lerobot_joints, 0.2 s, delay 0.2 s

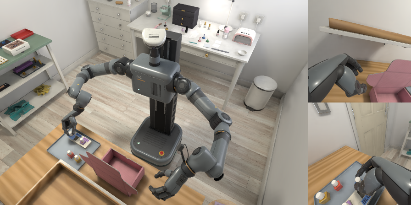R joints 11 69 -1 121 -139 76 -64, 573 -290 83, 58 42 -69, 43 -88 -17, 3, tips 16 32 123, 25 59 125, 6 44 67, -13 41 59. L joints 44 72 -19 72 -73 62 -157, 662 309 239, 9 -74 -67, -99 -14 1, 35, tips 17 -21 123, 26 -73 124, 6 -72 124, -15 -73 121. Torso joints 506. Base. Camera 929 439 1047, -60 -30 -74, -45 89 0
{"right_j1.pos": 11.0, "right_j2.pos": 68.6, "right_j3.pos": -0.6, "right_j4.pos": 121.2, "right_j5.pos": -139.2, "right_j6.pos": 75.7, "right_j7.pos": -64.1, "right_grip.pos": 3, "right_thumb_x.pos": 15.7, "right_thumb_y.pos": 32.2, "right_thumb_z.pos": 123.1, "right_index_x.pos": 24.6, "right_index_y.pos": 59.3, "right_index_z.pos": 124.7, "right_middle_x.pos": 5.6, "right_middle_y.pos": 44.1, "right_middle_z.pos": 66.7, "right_ring_x.pos": -13.3, "right_ring_y.pos": 40.6, "right_ring_z.pos": 59.0, "left_j1.pos": 44.0, "left_j2.pos": 72.2, "left_j3.pos": -18.6, "left_j4.pos": 71.5, "left_j5.pos": -72.5, "left_j6.pos": 62.4, "left_j7.pos": -157.1, "left_grip.pos": 37, "left_thumb_x.pos": 16.5, "left_thumb_y.pos": -20.7, "left_thumb_z.pos": 123.4, "left_index_x.pos": 25.9, "left_index_y.pos": -72.5, "left_index_z.pos": 124.3, "left_middle_x.pos": 5.6, "left_middle_y.pos": -72.5, "left_middle_z.pos": 124.1, "left_ring_x.pos": -14.9, "left_ring_y.pos": -73.3, "left_ring_z.pos": 121.1, "t1.pos": 506.1, "forward.pos": 0.0, "left.pos": 0.0, "turn_left.pos": 0.0}

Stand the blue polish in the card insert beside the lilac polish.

{"right_j1.pos": 10.7, "right_j2.pos": 68.0, "right_j3.pos": -1.8, "right_j4.pos": 124.4, "right_j5.pos": -142.0, "right_j6.pos": 78.7, "right_j7.pos": -59.9, "right_grip.pos": 0, "right_thumb_x.pos": 17.6, "right_thumb_y.pos": 42.3, "right_thumb_z.pos": 120.4, "right_index_x.pos": 23.6, "right_index_y.pos": 49.3, "right_index_z.pos": 120.7, "right_middle_x.pos": 5.6, "right_middle_y.pos": 44.1, "right_middle_z.pos": 63.7, "right_ring_x.pos": -13.2, "right_ring_y.pos": 41.3, "right_ring_z.pos": 57.5, "left_j1.pos": 43.8, "left_j2.pos": 72.2, "left_j3.pos": -18.5, "left_j4.pos": 71.6, "left_j5.pos": -72.5, "left_j6.pos": 62.3, "left_j7.pos": -157.1, "left_grip.pos": 37, "left_thumb_x.pos": 16.6, "left_thumb_y.pos": -20.3, "left_thumb_z.pos": 123.5, "left_index_x.pos": 25.6, "left_index_y.pos": -72.6, "left_index_z.pos": 124.2, "left_middle_x.pos": 5.6, "left_middle_y.pos": -72.6, "left_middle_z.pos": 124.2, "left_ring_x.pos": -15.4, "left_ring_y.pos": -73.9, "left_ring_z.pos": 121.1, "t1.pos": 506.5, "forward.pos": 0.0, "left.pos": 0.0, "turn_left.pos": 0.0}
